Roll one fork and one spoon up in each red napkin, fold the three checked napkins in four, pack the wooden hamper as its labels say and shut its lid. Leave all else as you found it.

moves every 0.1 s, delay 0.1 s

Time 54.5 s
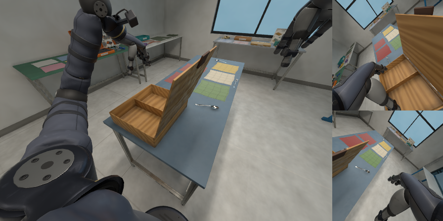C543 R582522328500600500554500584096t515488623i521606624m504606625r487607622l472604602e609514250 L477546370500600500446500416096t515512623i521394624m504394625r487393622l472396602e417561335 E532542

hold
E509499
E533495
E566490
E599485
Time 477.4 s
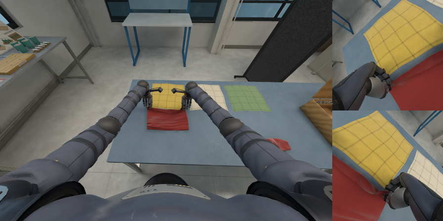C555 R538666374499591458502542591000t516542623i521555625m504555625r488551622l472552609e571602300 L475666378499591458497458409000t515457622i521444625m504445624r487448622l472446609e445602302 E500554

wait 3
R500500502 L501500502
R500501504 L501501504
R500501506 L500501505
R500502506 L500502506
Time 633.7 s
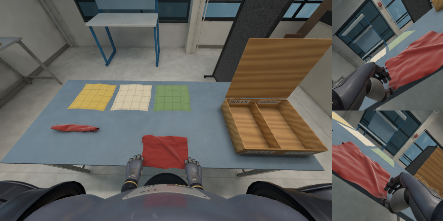C555 R533671277501593537502463593021t515529624i521565625m504565625r487564622l472566609e607613214 L469671281501593537498537407020t515470624i521436625m504436625r487435621l472433610e401609203 E500554

R500498499t500493500i500507500m500508500r500508500l500509500 L500498499t500508500i500493500m500493500r500492500l501493500
R500494497t500492500i500508500r500508500 L500494497t500509500i500492500m500492500l501492500
R500489497499500500500 L500489497499500500500t500507500
R500484499496500500500t500495500i500505500m500504500r500505500l500504500 L500484499496500500500t500505500i500495500m500495500r500495500l500495500
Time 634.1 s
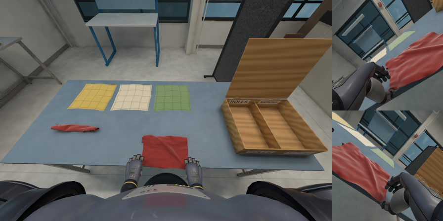C555 R533669276501593537502463593035t515522625i521572625m504572625r487572622l472574609e608613213 L469669280501593537498537407034t515478624i521429625m504429625r487428621l473426610e401608203 E500554

R501481503493500500500t500494500i500506500m500506500r500506500l500506500 L500481503493499500500t500506500i500494500m500494500r500494500l500494500
R500481505492500500500 L500481505492500500500
R500485509492500500500t500496500i500504500m500504500r500504500l500504500 L500485510492500500500t500505500i500495500m500495500r500495500l500496500
R499490515493500500500 L500489517492500501500r500497500e500510518
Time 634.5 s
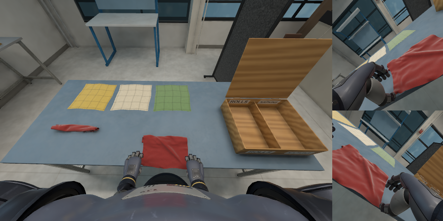C555 R533662277500596528502472596047t515516625i521578625m504578625r487578622l472580609e609612214 L469662281501596528498528404046t515484624i521423625m504422625r487422621l473420610e399608204 E500554

R499493524494500500500t500497500i500503500m500503500r500503500l500503500e496508520 L501493527493500501500t500503500i500497500m500497500r500497500l500497500e503515526
R499495535494500500500i500502500e494511527 L501495537493500500500e507519533
R499496541494500500500t500497500i500502500m500503500r500503500l500503500e492512530 L501497541493500500500t500503500i500497500m500497500r500497500l500497500e509520536
R499497541494500500500e491512531 L501498540493500500500i500498500m500498500e509518537
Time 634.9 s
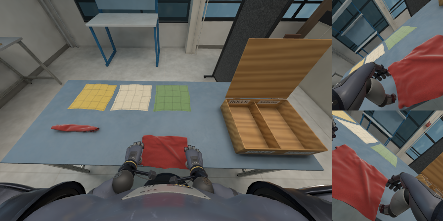C555 R533660286500598520502480598052t515514625i521581625m504581625r487581622l472583609e608615222 L470660291500598518498518402052t514487624i521419625m504419625r487419621l473417610e401614214 E500554

R499499539494500500500t500497500i500502500m500502500r501502500l500502500e491509531 L501499537493500500500t501503500i500498500m500498500r500498500l500498500e509514536
R500501535494500500500t500498500i500502500e492507530 L500501534494500500500e509511534
R501502532493500500500t500498500i500502500m500502500r500502500l501501500 L500502532495500500500t500502500i500498500m500498500r500498500l500499500e508509531
R501504529493500500500 L500504530495500500500
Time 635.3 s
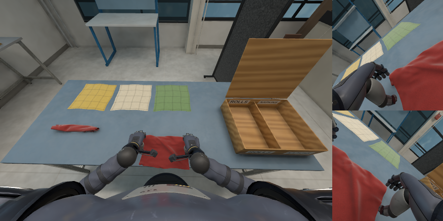C555 R533660304500600509502491600058t515510625i521583625m504583625r488583622l472586609e604619235 L470660309500600507498507400058t515490624i521417625m504417625r487416621l472414610e405620229 E500554

R500504526495500501500t500498500i500502500r500502500l500501500 L501504526495500499500t500501500l500499500
R500504522496501501500l500501500 L500504522496500500500
R500502515497500500500 L500502515498500500500
L500501507499500500500
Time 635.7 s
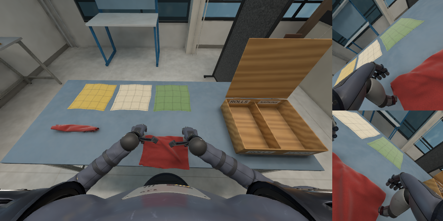C555 R533661314500600501502499600061t515509625i521585625m504584625r488585622l472587609e601621244 L470661319500600501498501400060t515491624i521416625m504415625r487415621l472412610e409623240 E500554

R500500501500500500500 L500500501
hold
hold
hold
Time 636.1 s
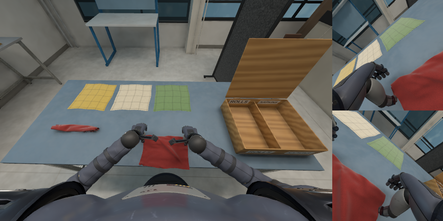C555 R533661315500600500502500600061t515509625i521585625m504584625r488585622l473587609e600621246 L470661320500600500498500400060t515491624i521416625m504415625r487415621l472412610e409623242 E500554

R498505500i500501500m500501500r500501500l500501500 L500505501t500499500i500501500r500501500l500502500
R496511500t500499500m500502500r500502500 L500511503t500494500i500503500m500502500r500503500l500504500
R496515501i500501500l500501500 L500516503t500497500m500503500l500501499
R497518501 L500518503t500496500m500502500r500503500l500501499
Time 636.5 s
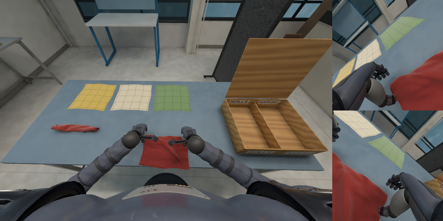C555 R532664315500600500502500600063t515508625i521586625m504586625r488587622l472588609e599622245 L470664321500600500498500400056t515488624i521417625m504416625r487417621l472416610e410623242 E500554

R497519500 L500518502t499500500i500501500m500502500r500501500l500501500
R498518500 L500518501t500496500i500502500
R500516500 L500516500t500501500i500501500
R500513500 L500513500
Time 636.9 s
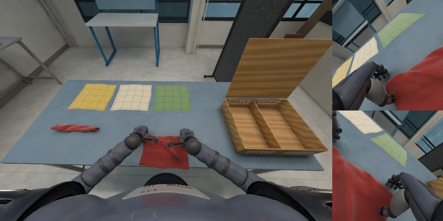C555 R531672315500600500502500600063t515508625i521586625m504586625r488587622l472589609e597623244 L470672321500600500498500400051t515485624i521419625m504419625r487418621l472417609e411624241 E500554

R500508500 L500507500
hold
Rt501500500
hold
Rm501501500
Ri500499500m501500500r500495500l500495500 L500502499t500499500i500501500r500505500l500505500
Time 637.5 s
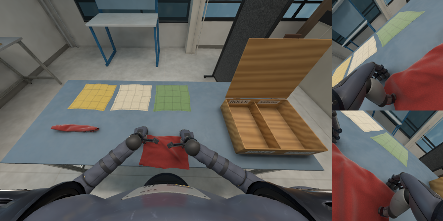C555 R531675316500600500502500600064t514507624i521586625m504586625r488587622l472589609e597623244 L471675322500600500498500400052t515486624i521420625m504419625r487418621l472417609e412624241 E500554

R500502499t501506500i500496500m500498500r500493500l500494500 Lt501494500i500503500m500502500r500506500l500506500
Rt501513500i500493500m500496500l500495500 Lt500499500i500501500m500501500r500503500l500503500
Rt502520498i499490499m500494499 L499502499t501492499i500504499m500503499r500503500l500502500
R501502500t501519497i499490499m500493499r500497500l500497500 Lt501488498i500506499m500504499r500503500l500502500
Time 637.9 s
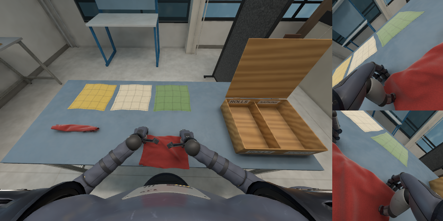C555 R531675316500600500502500600057t515511625i521582625m504584625r488581622l472583609e597623244 L471675322500600500498500400049t515485624i521421625m504420625r487423622l472422609e412624241 E500554

R501502500t501515497i500491499m500492499r500493500l500493500e502499502 Lt501500500i500501500m500501500r500501500l501500500
R501501499t500505499m500493500r500491500l500492500 L500501500t500500501i500500501m500500501r500503500l500503500
Rt500498501i500497500r500492500l500493500 Lt500505502m500502501r500499500l500499500
Rt499496502m500497501r500494500l500494500 Lt500504501r500498500
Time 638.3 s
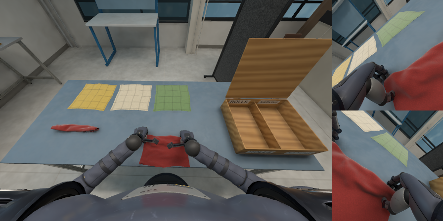C555 R531675315500600501502499600028t516530622i521571624m504574624r488573622l472575609e598623244 L471675321500600500498500400041t515479624i521424625m504422625r487426622l472424610e412624240 E500554

Rt499496502i500499501 Lt500501501i500502500m500502500r500501500l500501500
Rt500496501i500500501r500499500l500499500 L499502499t500496499i500503499r500505500l500505500
Rt500493501i500503500m500502500r500504500l500504500 Lt501488498i500506499m500503499
R500501499t500491501i500506500m500504500r500508500l500508500 L499502499t501482496i500508499m500505499r500503500l500503500
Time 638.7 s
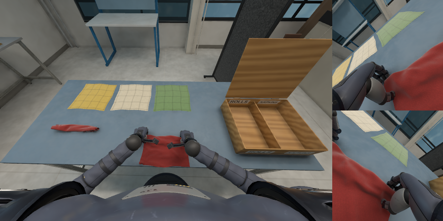C555 R531675315500600501502499600030t515526623i521571625m504572625r488569622l472571609e598623244 L471675321500600500498500400037t515478624i521427625m504425625r487428622l472426610e412624240 E500554

Rt500491501m500504500r500508500l500508500 Lt501487497r500502500l500502500
Rt500492500 Lt500496500m500503500r500503500l500503500
Rt500493500 Lt500502501m500502500r500504500l500504500
Rt500494500 Lt500505502i500499501r500504500l500504500
